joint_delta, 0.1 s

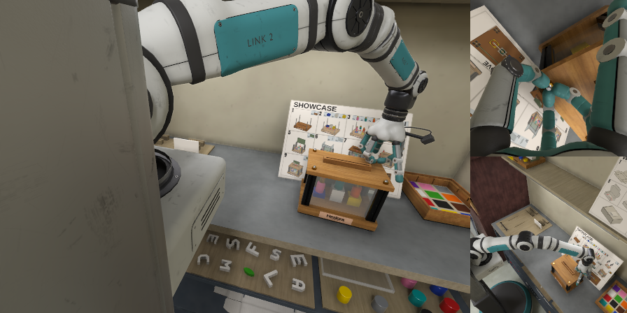R joints 43 67 45 0 68 -135, 598 -496 163, 0 0 -100, -3 100 0, 8, tips 0 -12 132, 100 -33 140, 8 10 133, -7 10 132, -98 -32 141. Torso joints 824. Base. Camera -133 -192 486, 86 20 -46, 25 -97 6

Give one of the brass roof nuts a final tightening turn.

R500500501500500498498i500500500l499500500 B500500500
